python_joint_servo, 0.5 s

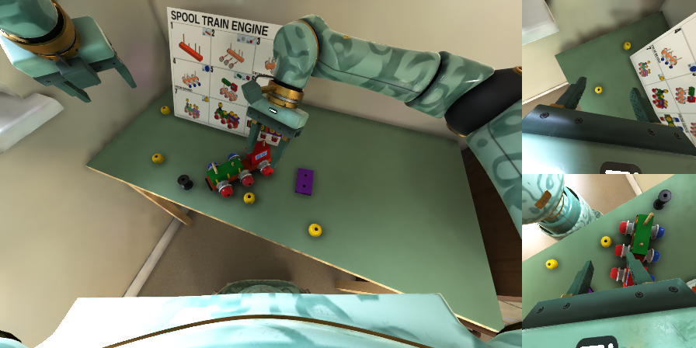R joints 101 23 -83 96 -98 102 -102, 455 -6 123, -39 31 -87, 61 79 1, 58. L joints 143 57 -112 121 -133 107 58, 543 305 234, 44 25 -87, 51 -86 1, 78. Torso joints 172. Base. Camera 213 0 447, 51 -1 -86, -1 -100 0
right.servo_j([1.763, 0.396, -1.453, 1.671, -1.718, 1.773, -1.778])
right.gripper.move(0.058)
left.servo_j([2.503, 0.998, -1.958, 2.120, -2.327, 1.871, 1.010])
left.gripper.move(0.078)
torso.move(0.172)
base.move(0.000, 0.000, 0.000)

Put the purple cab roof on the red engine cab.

right.servo_j([1.771, 0.592, -1.639, 1.714, -1.746, 1.865, -2.325])
right.gripper.move(0.062)
